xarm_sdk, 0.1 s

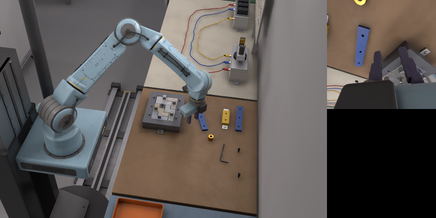R 574 181 932, 0 0 -100, -66 -76 0, 31. Base. Camera 611 -1035 2163, -10 71 -70, 99 16 2
arm.set_servo_cartesian([574.3, 181.2, 932.4, 179.8, 0.0, -41.0])
arm.set_gripper_position(362)
base.move(0.0, 0.0, 0.0)

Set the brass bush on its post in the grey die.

arm.set_servo_cartesian([627.4, 162.1, 910.4, 180.3, 0.0, -25.0])
base.move(0.0, 0.2, 0.0)
